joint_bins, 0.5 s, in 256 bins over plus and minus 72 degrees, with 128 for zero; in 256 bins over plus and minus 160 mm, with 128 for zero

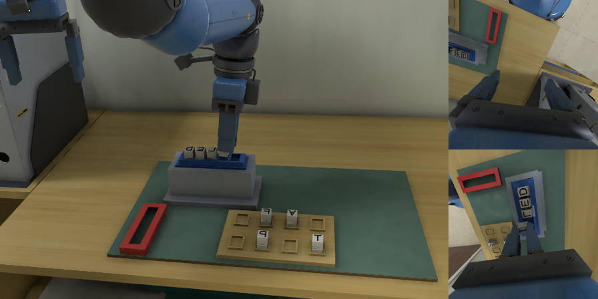R joints 20 25 55 5 -85 78, 529 -359 120, -6 12 -99, 98 -15 -8, 17. L joints -33 30 72 0 -102 33, 528 -71 258, 0 0 -100, 0 100 0, 94. Torso joints 845. Camera -232 -375 518, 88 3 -48, 0 -100 -5

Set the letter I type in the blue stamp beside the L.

127 134 116 129 134 129 32 128 128 127 128 128 128 255 128
